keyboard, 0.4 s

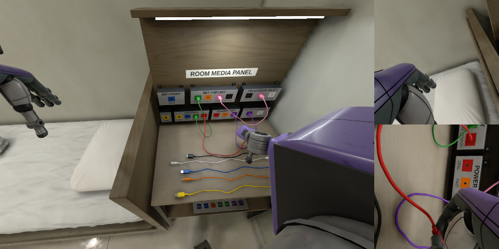R 330 514 407, 70 63 33, -53 15 83, 2, tips 18 34 107, 18 57 108, 6 45 62, -10 43 55. L -321 190 217, 0 100 0, 45 0 -89, 96, tips 15 12 123, 21 -106 124, 4 -106 125, -13 -107 122. Base. Head -27 46. Camera 1377, 0 72 70, 100 0 0

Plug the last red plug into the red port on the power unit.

R> a43 f3 s1 k5 q14 l7 x2
